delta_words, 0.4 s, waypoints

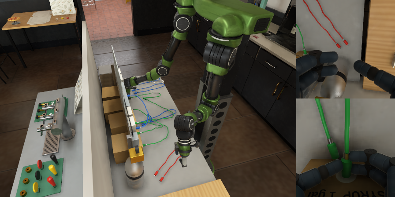R -218 1194 1363, -5 100 -2, 27 0 -96, 7, tips 0 -12 126, 12 12 129, -12 13 130. L 149 904 550, -6 99 15, 13 16 -98, 23, tips 0 21 130, 12 -19 130, -12 -19 131. Base. Camera 1229, -1 66 75, 100 2 0

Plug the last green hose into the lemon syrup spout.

R left 1 down 1 tipaway 0 open 16t500490504i500508501m500507501 L left 37 down 101 away 25 tipnear 3 ccw 16t500500500i500500500m500500500
